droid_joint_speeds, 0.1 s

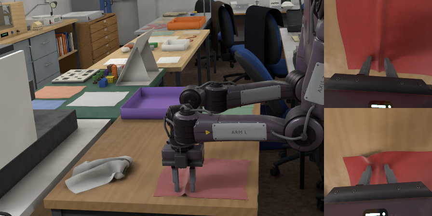R joints 7 -2 -24 86 24 -93 90, 464 -89 13, 0 0 -100, -100 -1 0, 34. L joints 11 -4 -5 81 -61 -94 -23, 463 104 13, 0 0 -100, -100 -1 0, 34. Torso joints 837. Base. Camera 232 1300 618, 22 -93 -29, -98 -21 -7

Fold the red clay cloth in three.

[-0.02, 0.01, -0.01, 0.03, 0.01, -0.01, 0.00, 0.71, -0.03, 0.00, 0.00, 0.04, -0.01, -0.01, 0.00, 0.73, 0.000, 0.000, 0.000, 0.00]
